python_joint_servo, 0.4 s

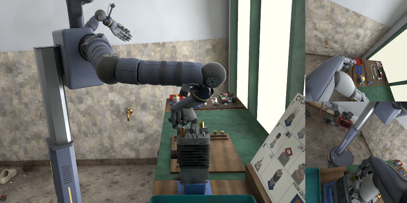R joints -61 73 61 64 105 -116 -141, 187 -663 245, 0 0 -100, -25 97 0, 10, tips 17 29 106, 18 65 108, 7 43 74, -10 40 66, -21 39 59. L joints 42 80 1 125 73 -91 122, 480 371 554, 64 -54 -54, -44 -84 32, 96, tips 15 12 123, 21 -106 124, 4 -106 125, -13 -107 122, -28 -104 102. Torso joints 862. Base. Camera -273 -1347 576, 45 86 -26, 88 -48 -7
right.servo_j([-1.064, 1.273, 1.071, 1.122, 1.841, -2.021, -2.454])
right.gripper.move(0.010)
right.move_thumb(0.017, 0.029, 0.106)
right.move_index(0.018, 0.065, 0.108)
right.move_middle(0.007, 0.043, 0.074)
right.move_ring(-0.010, 0.040, 0.066)
right.move_little(-0.021, 0.039, 0.059)
left.servo_j([0.728, 1.390, 0.016, 2.190, 1.280, -1.593, 2.137])
left.gripper.move(0.096)
left.move_thumb(0.015, 0.012, 0.123)
left.move_index(0.021, -0.106, 0.124)
left.move_middle(0.004, -0.106, 0.125)
left.move_ring(-0.013, -0.107, 0.122)
left.move_little(-0.028, -0.104, 0.102)
torso.move(0.862)
base.move(0.000, 0.000, 0.000)

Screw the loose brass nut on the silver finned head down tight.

right.servo_j([-1.061, 1.274, 1.071, 1.120, 1.839, -2.023, -2.453])
right.gripper.move(0.006)
right.move_thumb(0.017, 0.032, 0.107)
right.move_index(0.018, 0.061, 0.108)
right.move_middle(0.007, 0.043, 0.073)
right.move_ring(-0.010, 0.040, 0.065)
left.servo_j([0.722, 1.391, 0.022, 2.189, 1.281, -1.592, 2.136])
